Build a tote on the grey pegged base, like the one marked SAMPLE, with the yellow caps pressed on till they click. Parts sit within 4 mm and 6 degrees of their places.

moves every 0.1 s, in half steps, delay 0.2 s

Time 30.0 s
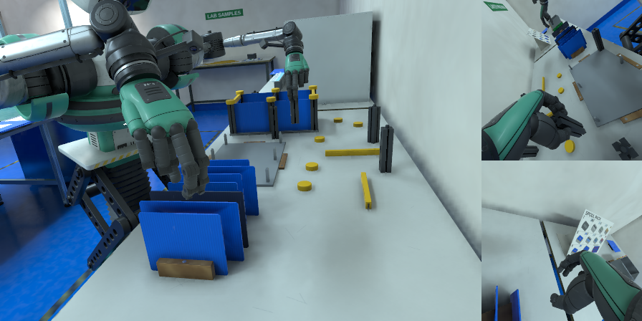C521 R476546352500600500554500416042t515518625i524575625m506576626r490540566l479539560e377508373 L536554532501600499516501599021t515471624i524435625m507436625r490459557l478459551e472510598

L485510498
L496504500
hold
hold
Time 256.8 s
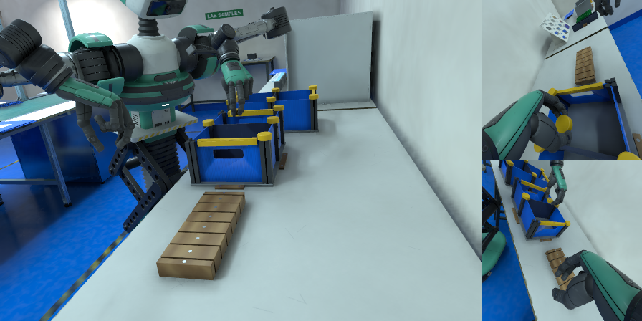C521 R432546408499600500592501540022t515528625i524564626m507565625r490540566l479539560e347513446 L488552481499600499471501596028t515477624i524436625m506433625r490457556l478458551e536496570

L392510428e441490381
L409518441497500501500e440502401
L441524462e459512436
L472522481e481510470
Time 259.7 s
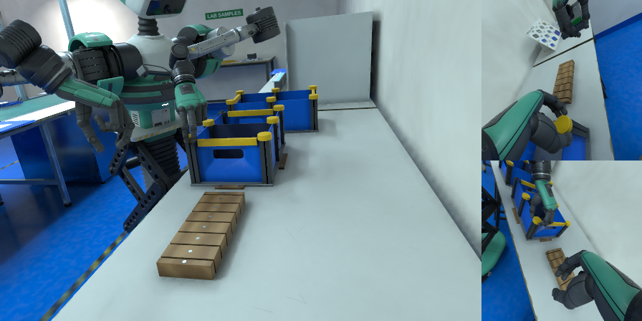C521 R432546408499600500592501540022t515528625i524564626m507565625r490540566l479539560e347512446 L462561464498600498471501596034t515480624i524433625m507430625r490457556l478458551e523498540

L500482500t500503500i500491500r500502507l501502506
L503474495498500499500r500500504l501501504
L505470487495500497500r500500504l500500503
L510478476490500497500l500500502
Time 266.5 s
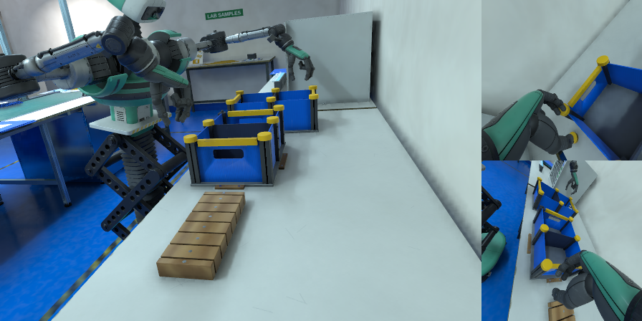C521 R457546449499600500572501569022t515528625i524564626m507565625r490540566l479539560e365513455 L569552622499600498413500550046t515484624i524423625m507423625r490460566l479461559e478509680

L521576524
L507590509
L500596500
L498590499
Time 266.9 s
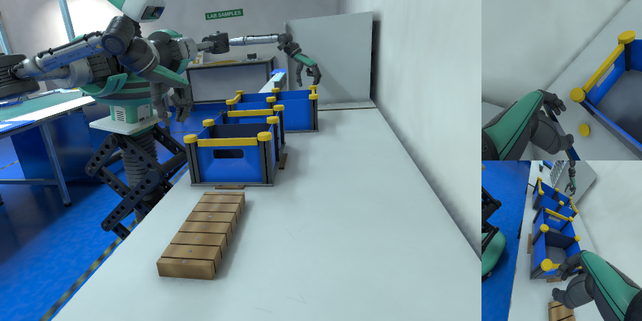C521 R457546449499600500572501569022t515528625i524564626m507565625r490540566l479539560e365512455 L575566629498600499412499547046t515484624i524423625m507423625r490460566l479461559e480512679

L498570499
L498546499e505506496
L500522500e505500496
L500506500e504498498
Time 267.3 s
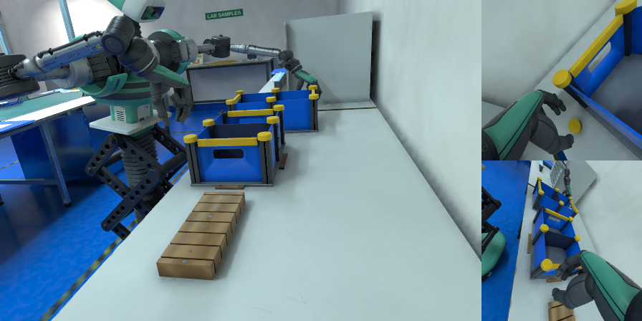C521 R457546449499600500572501569022t515528625i524564626m507565625r490540566l479539560e365513455 L575581629498600499412499547046t515484624i524423625m507423625r490460566l479461559e481515678

hold
hold
hold
hold
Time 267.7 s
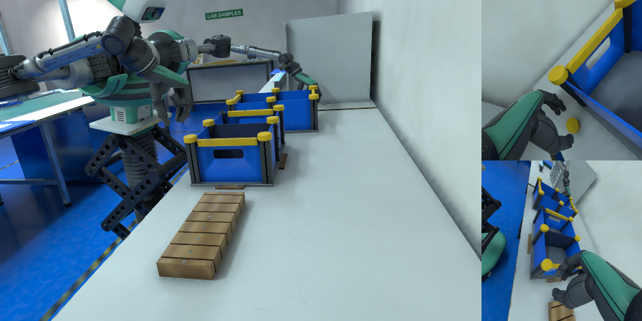C521 R457546449499600500572501569022t515528625i524564626m507565625r490540566l479539560e365513455 L575582629499600499412499547046t515484624i524423625m507423625r490460566l479461559e481515677

hold
L499508497t500497500i499501500m500501500
L500520496499500497500t500492499i499503500m500503499r500500499l500500499
L500536496t500497500i500501500m500501500r501500500l500500501
L499546497499500497500t500501500r500500501
L501544498r500500501
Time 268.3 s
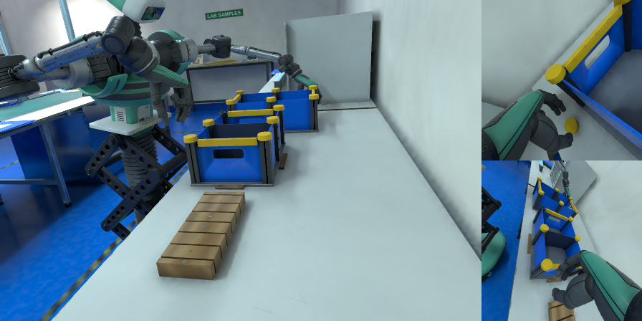C521 R457546449499600500572501569022t515528625i524564626m507565625r490540566l479539560e365513455 L575586628500600499412500547039t515479624i523425625m507425625r490460565l479461559e482515677

L500534500t500503500
L500518500
hold
hold
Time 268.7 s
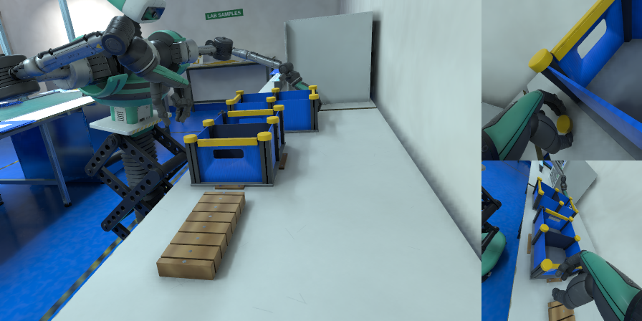C521 R457546449499600500572501569022t515528625i524564626m507565625r490540566l479539560e365513455 L575593628500600499412501547043t515482624i524424625m507424625r490460566l479461560e483517676

Lt500497500i500503500m500503500
Lt500495500i500505500m500505500
hold
Lt500495500i500505500m500505500
Lt500496500i500504500m500505500
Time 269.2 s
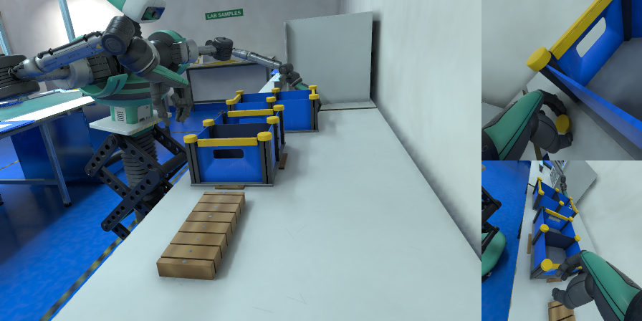C521 R457546449499600500572501569022t515528625i524564626m507565625r490540566l479539560e365513455 L575593628500600499412501547036t515479624i524428625m507428625r490460566l479461560e483518676

Lt500496500i500504500m500505500
Lt500501500i500504500m500499500
Li500504500
Li500505500
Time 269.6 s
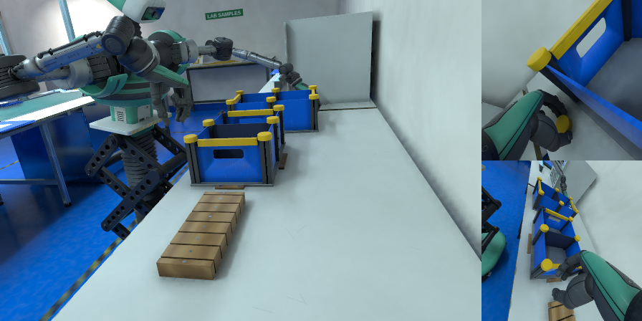C521 R457546449499600500572501569022t515528625i524564626m507565625r490540566l479539560e365513455 L575593628500600499412501547031t515478625i524433625m507430626r490460566l479461560e483517676

Lt500496500i499500500m500502500
Lt501490499i499501500m500505499r500500498l500500498
Lr500500497
L500496500i500504499m500505499l501500497
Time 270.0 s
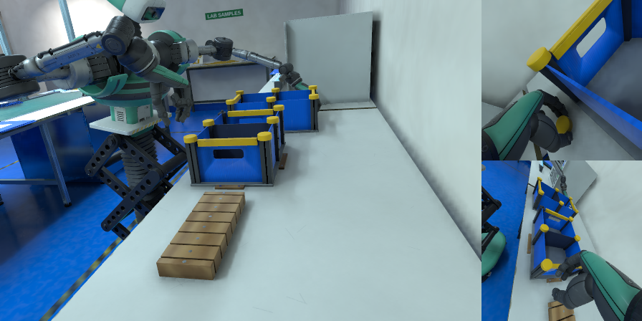C521 R457546449499600500572501569022t515528625i524564626m507565625r490540566l479539560e365513455 L575593628500600499412501547031t515478625i524434626m507430626r490460566l478461560e483517676

L500478500t501491498i500505498m499506498r500500497
L500452500t501490498i499506498r500500497l501499498
L500410500t501489498m499506498l501500498
L500378500r500500497l500500498
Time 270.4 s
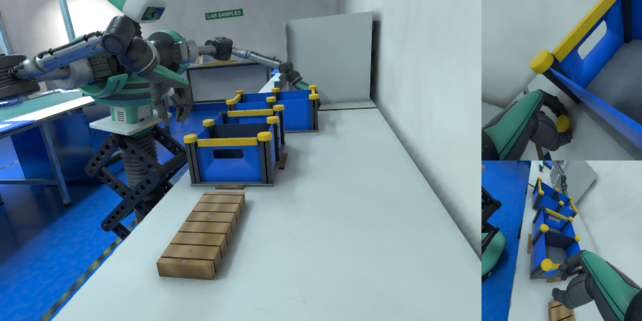C521 R457546449499600500572501569022t515528625i524564626m507565625r490540566l479539560e365513455 L575589628500600499412501547029t515477625i524435625m506431625r490460562l479460557e482517677

L499358497t501488497l500500498e488466512
L494360494t501487497i500506499m500507498r500500497l500500498e490466508
L475382476500506500500t501485497r500499497l500499498
L451418457500512500500t500485496i499507498l500499498
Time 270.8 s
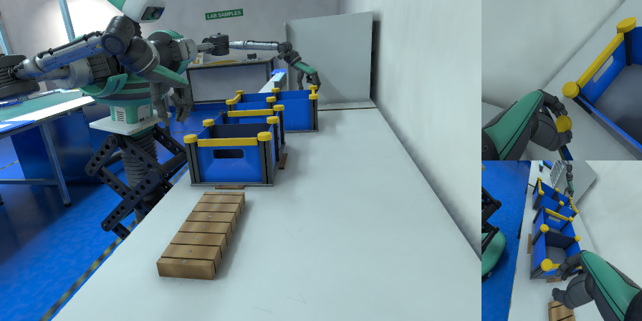C521 R457546449499600500572501569022t515528625i524564626m507565625r490540566l479539560e365513455 L575562627501600498412502547028t515476624i523434625m506431625r490460559l479460554e479511679

L425454431500518500500l500499498
L404482412499522502500m500508497r499499499
L391498402499526502500l500499499
L388500398500526500500
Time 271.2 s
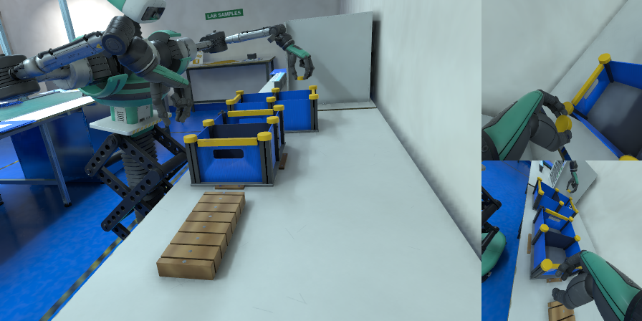C521 R457546449499600500572501569022t515528625i524564626m507565625r490540566l479539560e365513455 L561551615501600498418502557028t514476624i524435625m506431625r490459557l478459552e476510682

L388502398500526500500t502485497m500508498r500499499e503494499
L388502398499528502500e510488492
L390500399499528502500
L388500398499526502500
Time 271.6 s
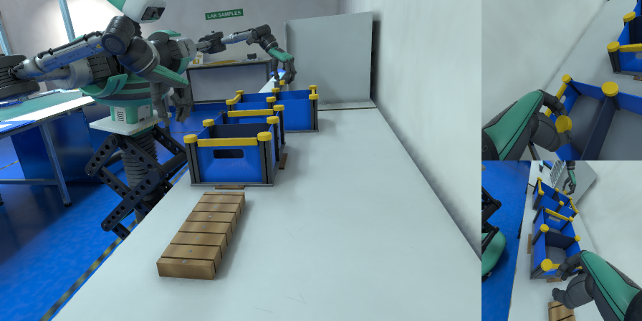C521 R457546449499600500572501569022t515528625i524564626m507565625r490540566l479539560e365513455 L538551594502600499430502571028t514476624i523435625m506431625r490458556l478458551e476509683

L388500398499526502500
L389502401499526502500e538478460
L389502401499526502500e542472446
L390502399500526500500t501486497i499505499m500507498r500499500e549470434
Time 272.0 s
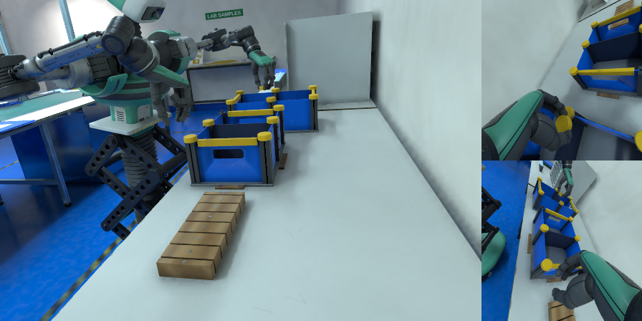C521 R457546449499600500572501569022t515528625i524564626m507565625r490540566l479539560e365513455 L516551573501600498444502583028t515476624i523435625m506431625r490458556l478458551e482506676

L390504399500528500500t501488497m500506498e551474419
L391506402499526502500t501486497m500507498e548474408
L400512410499524502500t501485496i499507498m500508497e542478406
L415518424497520501500
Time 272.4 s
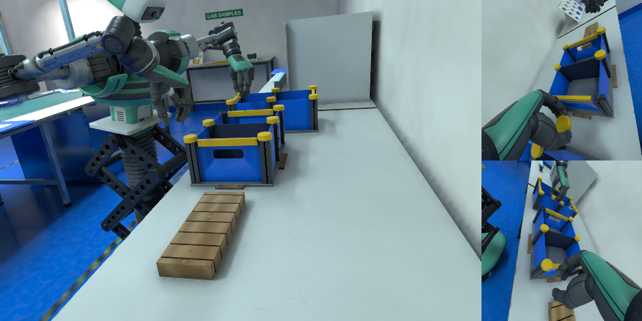C521 R457546449499600500572501569022t515528625i524564626m507565625r490540566l479539560e365513455 L494552553501600499460501592028t515476624i523435625m506431626r490457556l478458551e492500660

L444524450498514499500
L472522476
L490514494t501486497i500506499m500507498
Lt500489498i500504499m500505498
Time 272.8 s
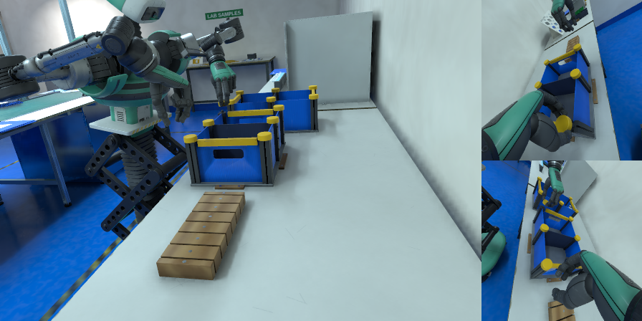C521 R457546449499600500572501569022t515528625i524564626m507565625r490540566l479539560e365513455 L482556541501600499470501595028t514476624i523435625m506431625r490457556l478458551e497499646

L500500500
Lm500506498
Lt501489498
hold
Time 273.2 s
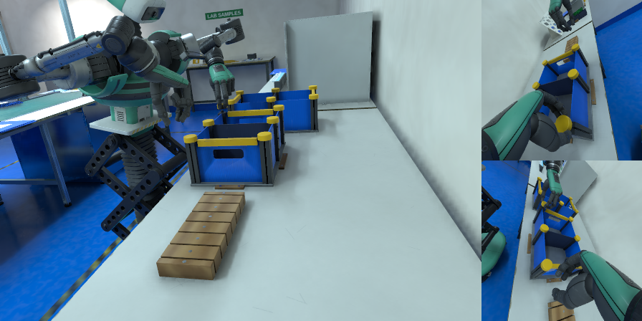C521 R457546449499600500572501569022t515528625i524564626m507565625r490540566l479539560e365513455 L481557541501600498470502595028t514476624i524435625m506431625r490457556l478458551e497499646

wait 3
L499502502502502501500
L498506503
L497510505501500503500
L498510503
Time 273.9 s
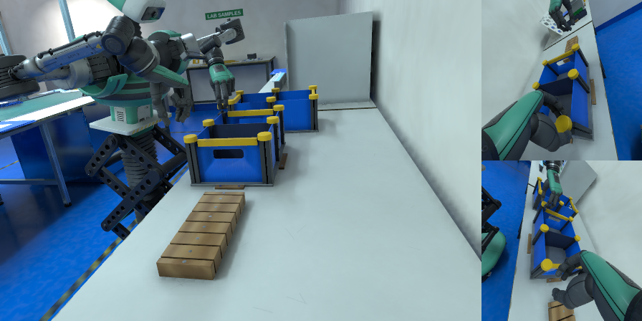C521 R457546449499600500572501569022t515528625i524564626m507565625r490540566l479539560e365513455 L481557541500600499470501596028t514477624i524435625m506431625r490457556l478458551e497500646

L498510503502500501500
L499512502
L500512500
L500510500
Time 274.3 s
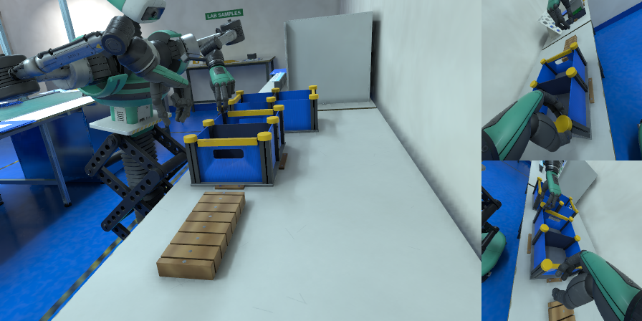C521 R457546449499600500572501569022t515528625i524564626m507565625r490540566l479539560e365513455 L481560542499600500470500595028t514477624i524435625m506431625r490457556l478458551e497501646

L500506500
Lt502489498i499504499
Lt502488497i499505499
Lt502486497m500507498
